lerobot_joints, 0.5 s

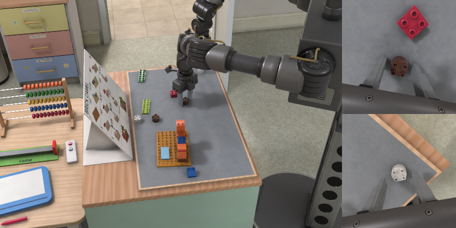R joints 98 22 -122 85 -62 10 -16, 577 -219 862, 0 0 -100, -18 -98 0, 48. L joints 90 -2 -116 67 -66 10 -44, 570 36 830, 0 1 -100, -44 -90 0, 48. Torso joints 733. Base. Camera 93 1448 2035, 27 -71 -65, -94 -34 -2
{"right_j1.pos": 97.7, "right_j2.pos": 21.5, "right_j3.pos": -121.8, "right_j4.pos": 84.8, "right_j5.pos": -61.7, "right_j6.pos": 9.5, "right_j7.pos": -15.8, "right_grip.pos": 43, "left_j1.pos": 89.9, "left_j2.pos": -2.5, "left_j3.pos": -116.2, "left_j4.pos": 67.0, "left_j5.pos": -65.9, "left_j6.pos": 9.8, "left_j7.pos": -44.3, "left_grip.pos": 43, "t1.pos": 733.1, "forward.pos": 0.0, "left.pos": 0.0, "turn_left.pos": 0.0}

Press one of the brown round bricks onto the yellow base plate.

{"right_j1.pos": 97.7, "right_j2.pos": 21.5, "right_j3.pos": -121.8, "right_j4.pos": 84.8, "right_j5.pos": -61.7, "right_j6.pos": 9.5, "right_j7.pos": -15.8, "right_grip.pos": 43, "left_j1.pos": 89.8, "left_j2.pos": -1.9, "left_j3.pos": -116.0, "left_j4.pos": 67.5, "left_j5.pos": -65.6, "left_j6.pos": 9.6, "left_j7.pos": -44.3, "left_grip.pos": 0, "t1.pos": 733.1, "forward.pos": 0.0, "left.pos": 0.0, "turn_left.pos": 0.0}
